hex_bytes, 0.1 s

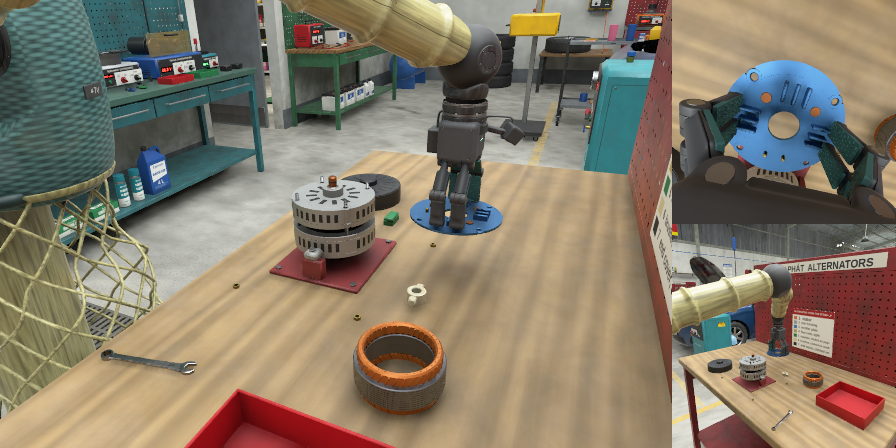R 179 304 687, -1 100 0, -44 -1 -90, 104. Camera 424, -2 42 91, 100 4 0

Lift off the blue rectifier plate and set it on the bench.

8A87E08E580080080036E
